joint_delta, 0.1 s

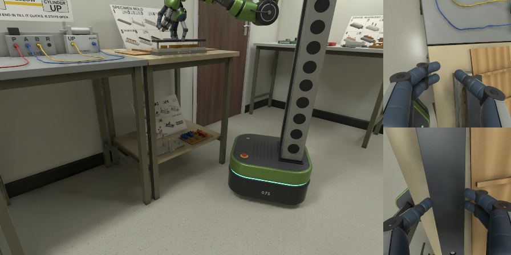R joints -33 46 46 36 -107 73, 564 157 932, 1 -3 -100, 83 -55 2, 49, tips 0 -32 145, 12 34 146, -12 34 146. L joints 25 2 115 42 -71 110, 580 363 992, 48 13 -87, 70 -65 28, 23, tips 0 21 145, 12 -20 146, -12 -20 147. Torso joints 679. Base. Camera 97 1440 974, 27 -88 -39, -96 -30 1

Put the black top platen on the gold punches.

R499499506501496503485t500531489i500473493m500473493 Lt500500500i500500500m500500500 B500500500
